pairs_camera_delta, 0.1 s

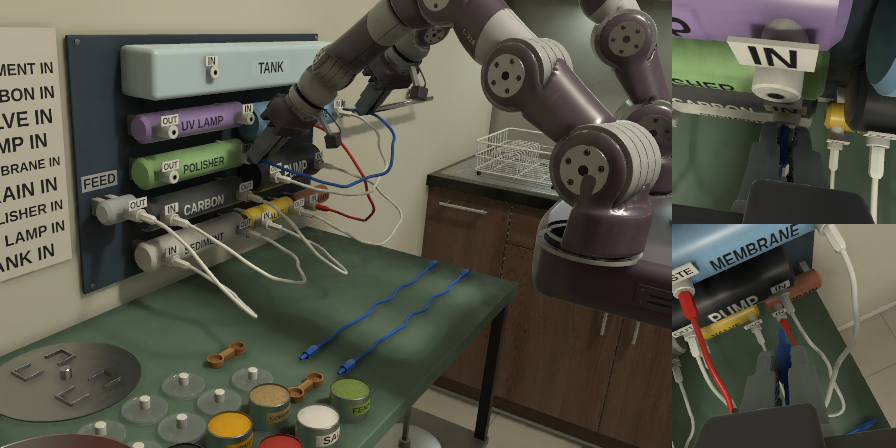R 61 -238 1318, -47 55 69, 74 -19 65, 12. L -145 -131 1225, -64 62 45, 52 -8 85, 12. Base. Camera 1398, 6 -95 -32

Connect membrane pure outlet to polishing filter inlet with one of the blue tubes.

R: position x=-1 y=+0 z=+1 rotation rx=-0.1 ry=+0.0 rz=-0.1 grip=-12 | L: position x=-11 y=-4 z=+6 rotation rx=+0.2 ry=-1.1 rz=+0.1 grip=-12 | base forward=+0 left=+0 turn_left=+0.0
